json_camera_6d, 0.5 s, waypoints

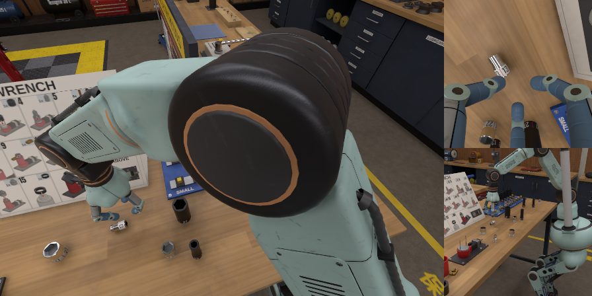R -251 154 545, 0 66 76, 65 -58 50, 37, tips 0 -27 147, 23 14 146, -23 13 146. Base. Camera 565, 0 -66 -75
{"arm": {"position": [-0.251, 0.154, 0.545], "rotation": [-0.764, -0.489, 0.422, 0.646, -0.575, 0.502], "gripper": 0.037, "thumb": [0.000, -0.027, 0.147], "index": [0.023, 0.014, 0.146], "middle": [-0.023, 0.013, 0.146]}, "base": [0.000, 0.000, 0.000]}

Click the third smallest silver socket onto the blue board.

{"arm": {"position": [-0.286, 0.177, 0.535], "rotation": [-0.291, -0.725, 0.624, 0.957, -0.217, 0.193], "gripper": 0.037, "thumb": [0.000, -0.027, 0.146], "index": [0.023, 0.014, 0.146], "middle": [-0.023, 0.013, 0.146]}, "base": [0.000, 0.000, 0.000]}
